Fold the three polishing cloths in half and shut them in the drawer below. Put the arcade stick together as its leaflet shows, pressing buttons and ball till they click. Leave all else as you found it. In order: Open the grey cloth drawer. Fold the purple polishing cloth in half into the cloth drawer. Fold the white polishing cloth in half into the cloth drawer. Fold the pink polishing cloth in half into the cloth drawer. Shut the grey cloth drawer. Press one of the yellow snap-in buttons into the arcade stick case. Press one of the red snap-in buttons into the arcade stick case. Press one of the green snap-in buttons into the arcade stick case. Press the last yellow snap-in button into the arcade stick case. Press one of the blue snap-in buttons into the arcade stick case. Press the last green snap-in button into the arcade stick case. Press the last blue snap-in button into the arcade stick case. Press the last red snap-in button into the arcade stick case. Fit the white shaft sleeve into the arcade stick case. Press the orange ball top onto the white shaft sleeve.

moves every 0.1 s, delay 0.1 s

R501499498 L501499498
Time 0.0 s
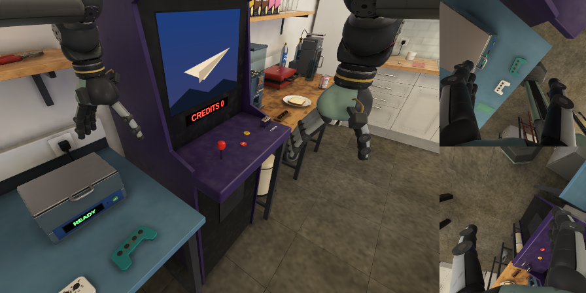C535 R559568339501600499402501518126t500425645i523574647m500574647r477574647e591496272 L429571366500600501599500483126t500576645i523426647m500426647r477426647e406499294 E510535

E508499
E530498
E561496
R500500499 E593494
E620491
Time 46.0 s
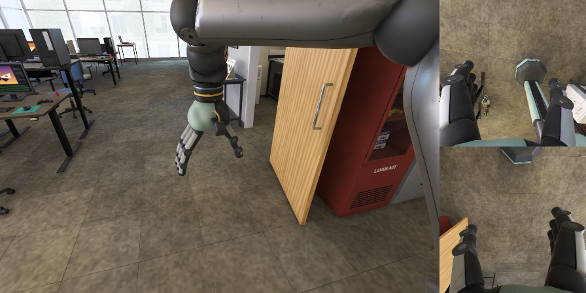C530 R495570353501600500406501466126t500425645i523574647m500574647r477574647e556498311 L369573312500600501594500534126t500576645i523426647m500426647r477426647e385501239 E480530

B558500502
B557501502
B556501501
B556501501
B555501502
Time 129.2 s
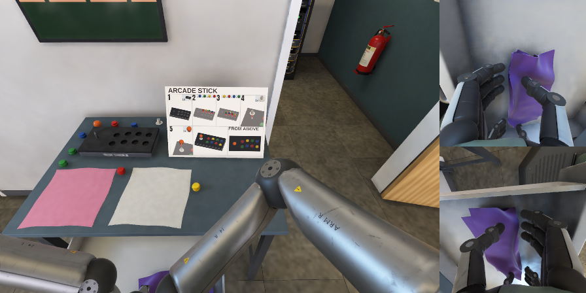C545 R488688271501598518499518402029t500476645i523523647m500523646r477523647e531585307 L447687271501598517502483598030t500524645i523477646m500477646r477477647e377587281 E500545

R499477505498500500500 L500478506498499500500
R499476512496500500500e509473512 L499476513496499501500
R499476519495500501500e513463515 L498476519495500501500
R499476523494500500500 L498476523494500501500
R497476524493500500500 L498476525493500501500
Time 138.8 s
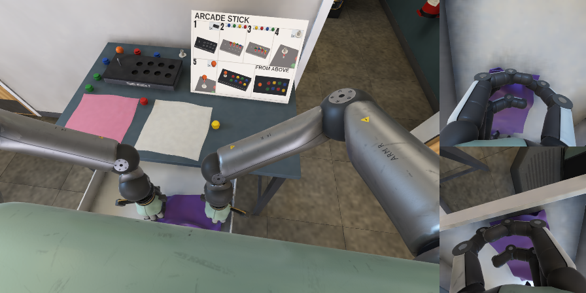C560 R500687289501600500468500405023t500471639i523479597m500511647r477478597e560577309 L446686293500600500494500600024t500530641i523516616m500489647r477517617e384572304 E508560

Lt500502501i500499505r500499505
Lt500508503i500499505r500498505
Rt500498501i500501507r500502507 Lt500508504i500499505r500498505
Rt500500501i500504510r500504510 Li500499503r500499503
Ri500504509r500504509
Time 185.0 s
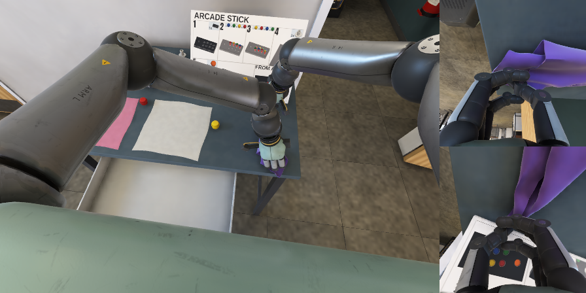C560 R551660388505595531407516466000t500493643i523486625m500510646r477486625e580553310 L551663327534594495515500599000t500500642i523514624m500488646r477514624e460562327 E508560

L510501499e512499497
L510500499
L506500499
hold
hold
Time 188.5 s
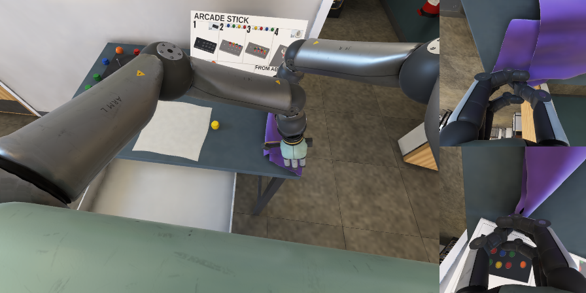C560 R555661387505595531407516466000t500493643i523486625m500510646r477486625e583553309 L567663328534594495515500599000t500500642i523514624m500487646r477514624e475564322 E508560

R510499497 L504500499
R509499498 L504500498
R505499499
hold
hold
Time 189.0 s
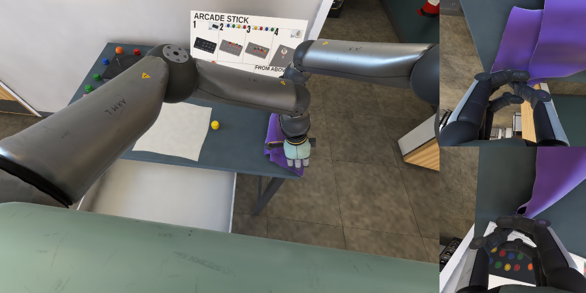C560 R559661387505595531407516466000t500493643i523486625m500510646r477486625e587552308 L569663328534594495515500599000t500500642i523514624m500487646r477514624e477564321 E508560

hold
L500500499
R499499498
R498499498
R498498499
hold
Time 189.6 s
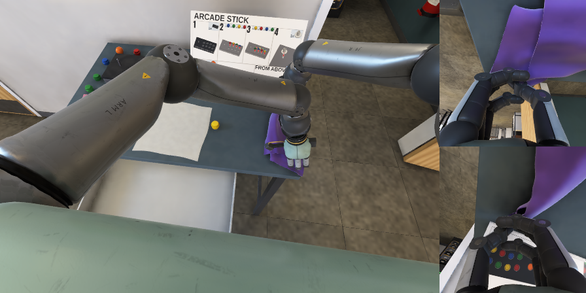C560 R559661387505595531407516466000t500493643i523486625m500510646r477486625e587552308 L569663328534594495515500599000t500500642i523514624m500487646r477514624e477564321 E508560

hold
hold
L497493499
L496486499
L493481499500498500500
L491479498499496501500
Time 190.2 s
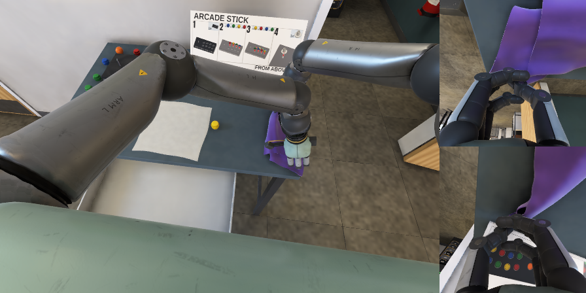C560 R559660387505595531407516466000t500493643i523486625m500510646r477486625e586552308 L568660328534594495514500599000t500500642i523514624m500487647r477514624e475561322 E508560

L489484499498492502500
L487491499497488503500
L487494499497486503500
L487495500497485503500
L487495499496485503500
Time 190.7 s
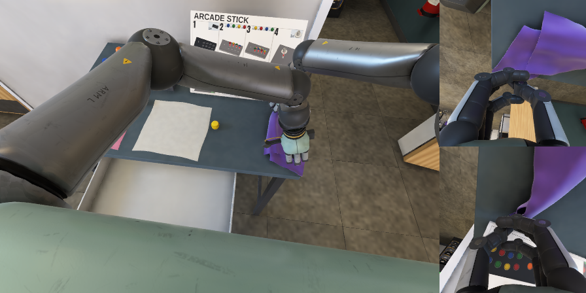C560 R559660387505595531407516466000t500493643i523486625m500510646r477486625e587552308 L563654328531595497497504600000t500500642i523514624m500487647r477514624e471559324 E508560

L486495499496485503500
L486495499496485503500
L486495500497485504500
L486495500497485504500
L487495499496486503500e495498502
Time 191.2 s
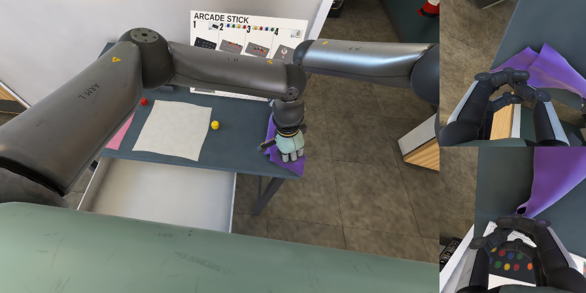C560 R559660387505595531407516466000t500493643i523486625m500510646r477486625e587552308 L555651328525597499466510593000t500500642i523514624m500487647r477514624e466560326 E508560

L487495499496486503500
L487495500497485503500
L487495499497485503500
L487495499497486503500
L489496499497488503500
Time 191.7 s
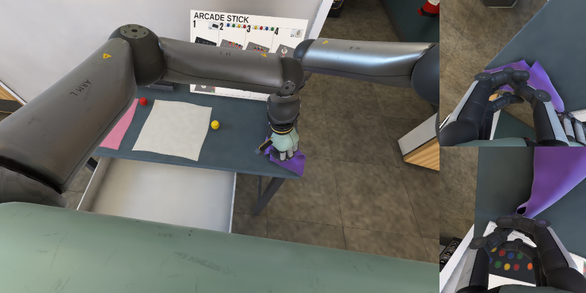C560 R559660387505595531407516466000t500493643i523486625m500510646r477486625e587552308 L548649328520598498441514579000t500500642i523514624m500487647r477514624e462559327 E508560

L490496500497490503500
L492497500498493502500
L495498499499495501500
hold
L499499499500499500500
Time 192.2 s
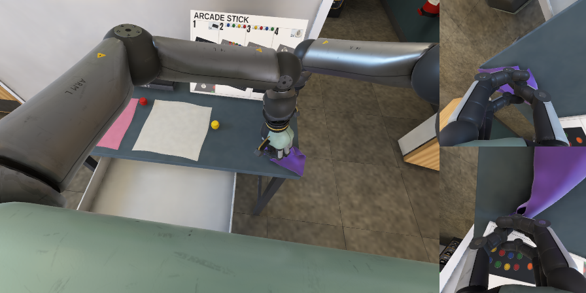C560 R559660387505595531407516466000t500493643i523486625m500510646r477486625e587552308 L544647328517598497429514569000t500500642i523514624m500487647r477514624e461559327 E508560

hold
hold
hold
L499499499
L498499499
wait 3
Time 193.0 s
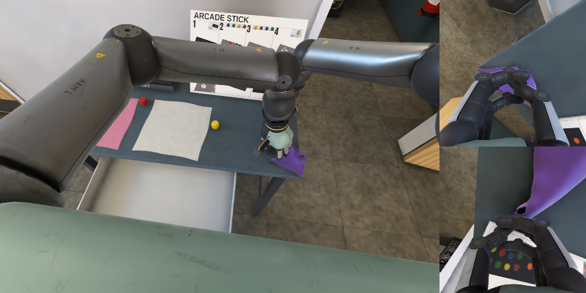C560 R559660387505595531407516466000t500493643i523486625m500510646r477486625e587552308 L544647329517598498429514569000t500500642i523514624m500487647r477514624e461559327 E508560

Lt500498499i500496505m500507498r500496505
Lt500515506i500475520m500490504r500476519
Lt500545510i500433526m500464506r500434526
Lt500567504i500398505m500446501r500402507
Lt500561498i500416491m500449495r500414491
Lt500541493i500445479m500469493
Lt500523493
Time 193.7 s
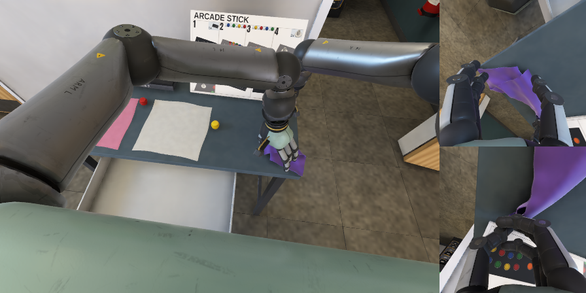C560 R559660387505595531407516466000t500493643i523486625m500510646r477486625e587552308 L544647329517598498429514569096t500553651i523423645m500440651r477425646e461559327 E508560

Lt500512496i500488491r500487490
hold
L499499499500499500500t500499499m500504500
L499499500499498500500t500493500m500507500
L500500501499497499500t500490500i500499499m500510500
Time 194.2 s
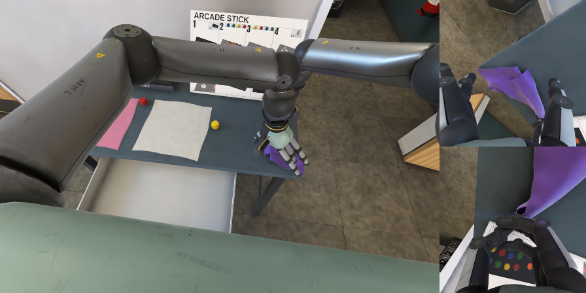C560 R559660387505595531407516466000t500493643i523486625m500510646r477486625e587552308 L544647329517598497428514568126t500574645i523398630m500429647r477398630e461559327 E508560

L500500502499496499500t500490499m500510500
L499500502499495499500t500491499m500511500
L499499501499495499500t500492500m500511500
L500499501499496499500t500493500m500511500
L500500501499496499500t500494500m500511500
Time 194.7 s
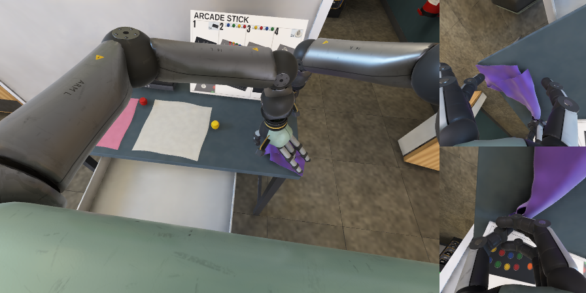C560 R559660387505595531407516466000t500493643i523486625m500510646r477486625e587552308 L544647330519598497424517562100t500561645i523399630m500444647r477398629e460561327 E508560

L500500501499496499500t500493500m500511500
L500500502499495498500t500493500m500512500
L500499502498495498500t500492500m500512500
L499499501498496499500t500491500m500512500
L500500501499496499500t500491500m500512500
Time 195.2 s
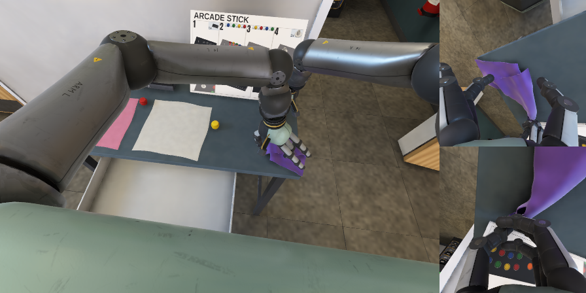C560 R559660387505595531407516466000t500493643i523486625m500510646r477486625e587552308 L545648331522598496419520555074t500552645i523399630m500461647r477398629e458562327 E508560

L500500501499496499500t500491500m500506500
L500500501499496499500t500491500m500505500
L500499501499495499500t500491500m500504500
L500499501499495499500t500490500
L500500502499496499500t500489500
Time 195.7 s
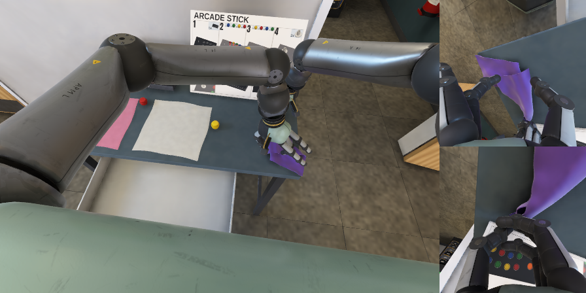C560 R559660387505595531407516466000t500493643i523486625m500510646r477486625e587552308 L545648332523597495415523548051t500540646i523399630m500472647r477398629e457563327 E508560

L500500502499496499500t500497499i500499499m500505499
L500500501499496499500t500489497i500501501m500517495r500503503
L500499500499496499500t500497499i500499499m500499500r500499500
L500499501498495499500t500497499m500500501
L500500501498495499500t500499501i500498498m500491502
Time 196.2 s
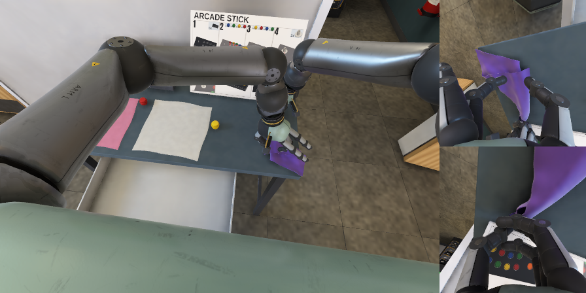C560 R559660387505595531407516466000t500493643i523486625m500510646r477486625e587552308 L546648334526596495412526539030t500528644i523399631m500481645r477398630e456565327 E508560

L499500501499496499500r500499499
L500500501499496499500i500497497
L500499501499496498500
L500499501499496498500
L500500502499496499500
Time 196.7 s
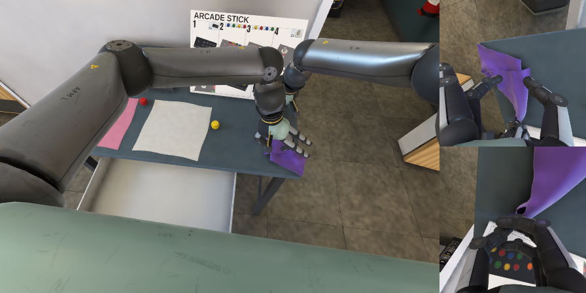C560 R559660387505595531407516466000t500493643i523486625m500510646r477486625e587552308 L546648335528596494410528532036t500528645i523400631m500474646r477399630e455566327 E508560

L500500502499495499500
L500500501499495499500
L499500501499496499500
L500499501499496499500
L500499502499495499500
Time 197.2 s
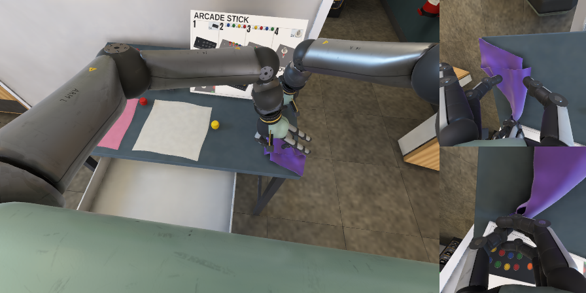C560 R559660387505595531407516466000t500493643i523486625m500510646r477486625e587552308 L546649336530595494408531524036t500528645i523400631m500474646r477399630e453568327 E508560

L500500501499496499500
L500500501499496499500
L500500501499495499500
L500501501499496499500
L500503500499496499500
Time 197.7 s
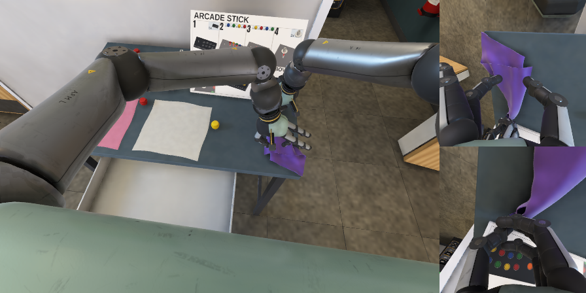C560 R559660387505595531407516466000t500493643i523486625m500510646r477486625e587552308 L547649337533594495407533515036t500528645i523400631m500474646r477399630e452569327 E508560

L501505500499497499500
L501507500
L501509500e505501499
L501512500
L501512500
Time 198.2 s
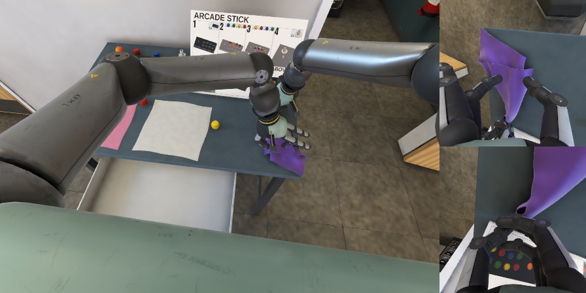C560 R559660387505595531407516466000t500493643i523486625m500510646r477486625e587552308 L548653338534594495407534511036t500528645i523400631m500474646r477399630e453571326 E508560

L500512499
L500511499
L500509499
L499507499
L499505499
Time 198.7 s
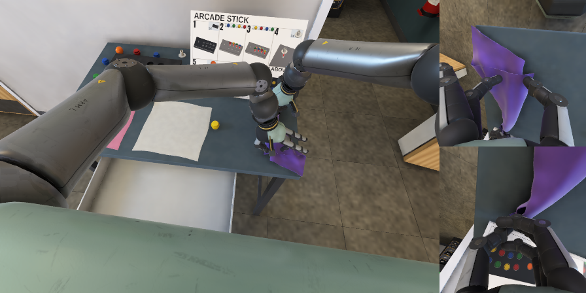C560 R559660387505595531407516466000t500493643i523486625m500510646r477486625e587552308 L549660338534594495407534511036t500528645i523400631m500474646r477399630e454574325 E508560

L499503499
hold
hold
L497501500t500502500
L494501501t500502501
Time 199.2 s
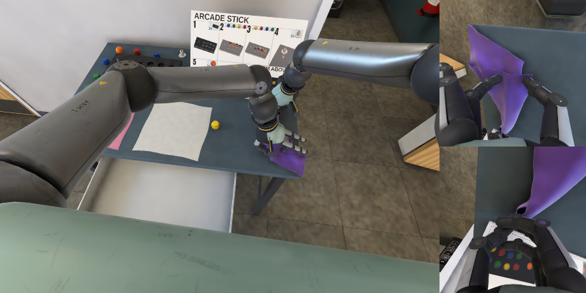C560 R559660387505595531407516466000t500493643i523486625m500510646r477486625e587552308 L548661338534594495407534511035t500526644i523400631m500474646r477399630e455575325 E508560

L490501502
L487500502t500504501
L486500502
L485500503t500506501
L485500503
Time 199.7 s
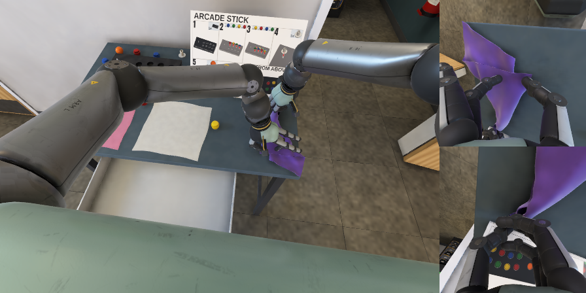C560 R559660387505595531407516466000t500493643i523486625m500510646r477486625e587552308 L543661340534594495407534511034t500525644i523400631m500474646r477399630e449575326 E508560

L486500503t500506501
L487501503t500506502
L488501502t500507502
L488501502
L489501502500500501500t500508502
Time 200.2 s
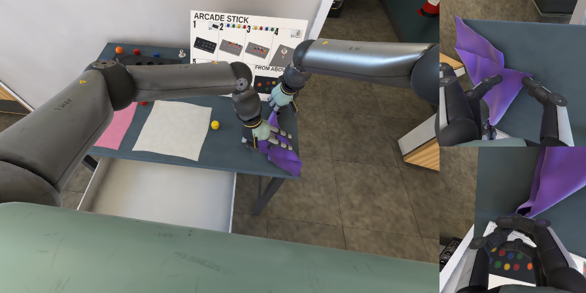C560 R559660387505595531407516466000t500493643i523486625m500510646r477486625e587552308 L537661342534594495407534511034t500525644i523400631m500474646r477399630e444575326 E508560

L491501502500500503500
L493501501500500505500t500509502
L494502500501500505500
L495502500501500505500
L496502500501500505500t500509501
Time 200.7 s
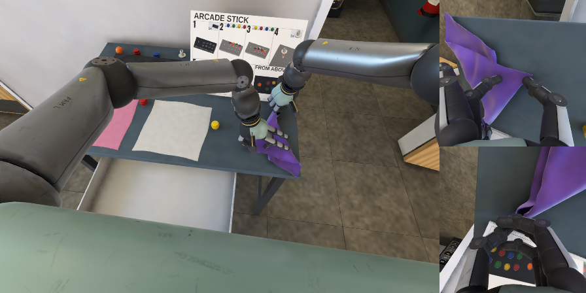C560 R559660387505595531407516466000t500493643i523486625m500510646r477486625e587552308 L534661343528596496405529511035t500526645i523400631m500474646r477399630e444574326 E508560

L497502500501500505500
L497502500501500505500t500509501
L498502499500500505500t500509501
L498502499500500505500
L498502499501500505500
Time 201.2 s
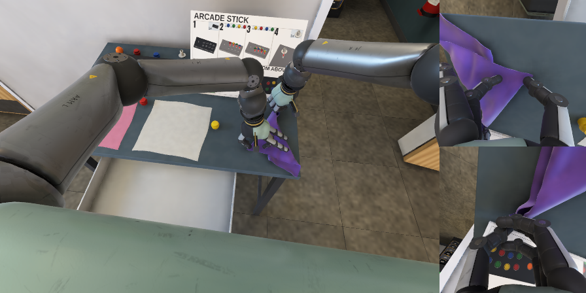C560 R559660387505595531407516466000t500493643i523486625m500510646r477486625e587552308 L534662343520598497403520511036t500528645i523400631m500474646r477399630e451572326 E508560

L497502499501499506500t500508502
L498502499501500505500
L498502499501500505500
L497502500501500505500
L497502500500500505500t500506501
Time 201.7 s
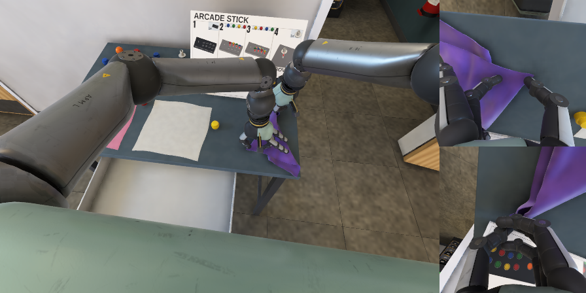C560 R559660387505595531407516466000t500493643i523486625m500510646r477486625e587552308 L534662343511599499401511511038t500529645i523399631m500474646r477399630e458570326 E508560

L497502499500500505500
L498502499501500505500e516495497
L498502499501500504500t500505501e514493498
L498502499501500504500e514492498
Le511493499
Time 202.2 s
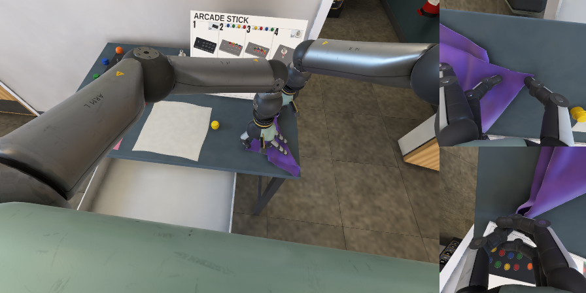C560 R559660387505595531407516466000t500493643i523486625m500510646r477486625e587552308 L534663343501600500401501512037t500529645i523399631m500474646r477399630e467566324 E508560

Lt500505501
L497501500500499501500t500504501
hold
L497501499500500500500t500502501i500498498m500501500
Lt500496499i500499499m500506499r500500499
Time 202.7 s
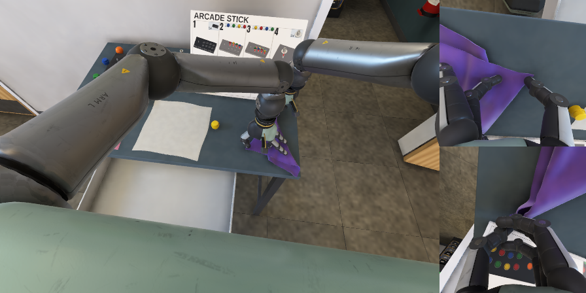C560 R559660387505595531407516466000t500493643i523486625m500510646r477486625e587552308 L534663343500600500401500511038t500529645i523399631m500473646r477399630e468565324 E508560

L498501499t500492498i500502502m500511497r500503502
Lt500488497i500505504m500517495r500505504
Lt500480494i500505504m500526490r500504503
Lt500474490i500506504m500532484r500503502
Lt500477490i500506505m500526486r500502502
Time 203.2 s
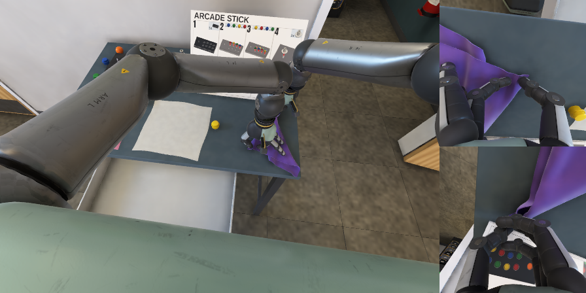C560 R559660387505595531407516466000t500493643i523486625m500510646r477486625e587552308 L533663343500600500401500511000t500513641i523406636m500497638r477409638e468565324 E508560

Lt500481492i500507504m500520490r500501501
Li500507504
Lt500481491i500506504m500521489r500501501
Lt500480490i500507504m500523487
Lt500480490m500523486
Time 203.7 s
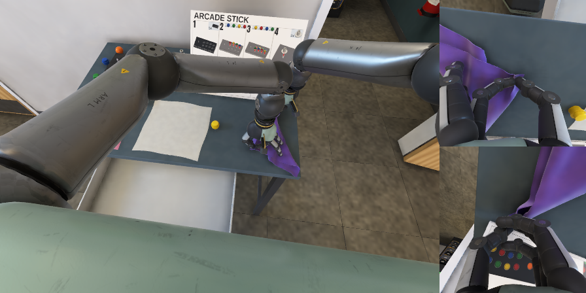C560 R559660387505595531407516466000t500493643i523486625m500510646r477486625e587552308 L534663343500600500401500511000t500512642i523414641m500497641r477410640e468565324 E508560

Lt500480490i500503501m500524485
Lt500480490i500502501
Li500502501m500525484
Li500503501
Lt500481490m500526483
hold
Li500501500
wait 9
R500497498499499500500 L498497498500501500500
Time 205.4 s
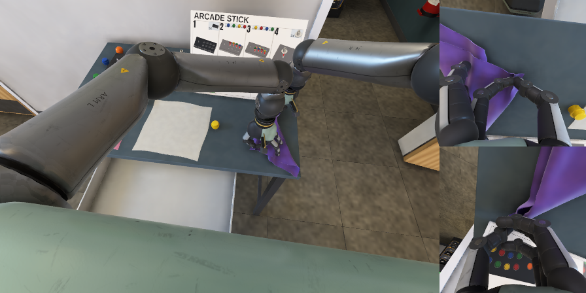C560 R559660387505595531407516466000t500493643i523486625m500510646r477486625e587552308 L534663343500600500401500511000t500508641i523422645m500497642r477411640e468565324 E508560

R500494496 L497493498500503500500e500492502
R500492496498498500500 L496491498500503500500e497489502
R500492495498498500500 L496488498500503500500e496488502
R500492495498498499500 L496488498500503500500e497488502
R500492495498497499500 L496488498500503500500e498487502
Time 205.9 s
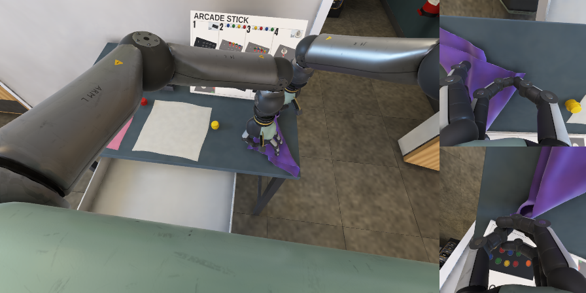C560 R559658385504596528408515463000t500493643i523486625m500510646r477486625e588550308 L532659342500600500401500516000t500508642i523422645m500497642r477411640e466561325 E508560

R500492496498497500500 L496489498500503500500t500506504i500475484m500493505r500486489e499487502
R501492496498498500500 L496488498500504500500t500503504m500496505e499488502
R501493495498498499500 L496489498500504500500t500501503m500498504e500489502
R500493496498498499500 L497489499t500497501m500502501e500488501
R499496497 L498494499500501500500t500495500m500503500
